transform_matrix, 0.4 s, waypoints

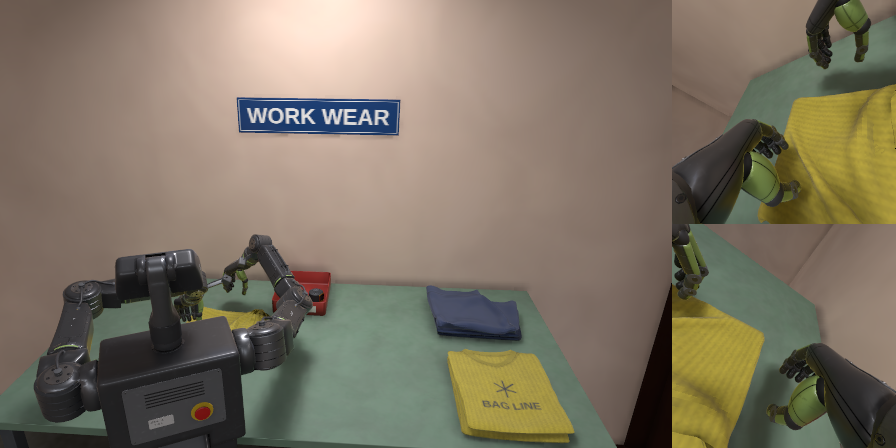R 645 -257 97, 0 0 -100, 67 74 0, 48, tips 15 15 125, 21 78 125, 4 78 126, -13 79 122, -27 81 109. L 489 -94 97, 1 0 -100, -98 -19 -1, 48, tips 15 -15 124, 21 -78 125, 4 -79 125, -13 -79 122, -27 -81 109. Base. Camera -946 -7 994, 86 -35 -37, -37 -93 0
right matrix: -0.744 0.668 0.004 0.645 0.668 0.744 -0.002 -0.257 -0.004 0.002 -1.000 0.097; gripper: 0.048; thumb: 0.015 0.015 0.125; index: 0.021 0.078 0.125; middle: 0.004 0.078 0.126; ring: -0.013 0.079 0.122; little: -0.027 0.081 0.109
left matrix: 0.190 -0.982 0.005 0.489 -0.982 -0.190 0.003 -0.094 -0.002 -0.006 -1.000 0.097; gripper: 0.048; thumb: 0.015 -0.015 0.124; index: 0.021 -0.078 0.125; middle: 0.004 -0.079 0.125; ring: -0.013 -0.079 0.122; little: -0.027 -0.081 0.109
base: 0.000 0.000 0.000

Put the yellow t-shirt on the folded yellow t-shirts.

right matrix: -0.753 0.658 0.007 0.659 0.658 0.753 0.007 -0.253 0.000 0.010 -1.000 0.087; thumb: 0.015 0.014 0.125; index: 0.021 0.078 0.126; middle: 0.004 0.079 0.126
left matrix: 0.382 -0.924 0.004 0.509 -0.924 -0.382 0.010 -0.082 -0.008 -0.007 -1.000 0.088; thumb: 0.015 -0.014 0.125; little: -0.027 -0.080 0.110
